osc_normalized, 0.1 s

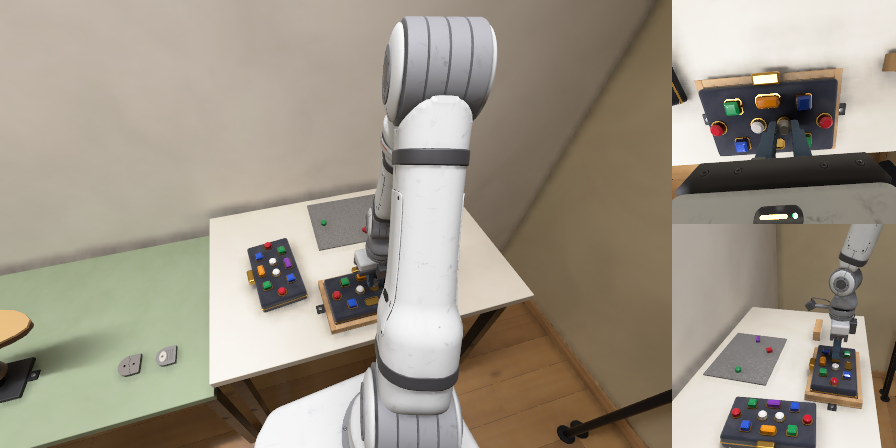R 388 -134 77, 1 0 -100, -8 -100 0, 19. Base. Camera -2 122 778, 64 -24 -73, -35 -94 0

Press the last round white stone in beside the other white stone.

[0.001, -0.001, -0.006, 0.000, 0.000, -0.009, 0.99, 0.000, 0.000, 0.000]
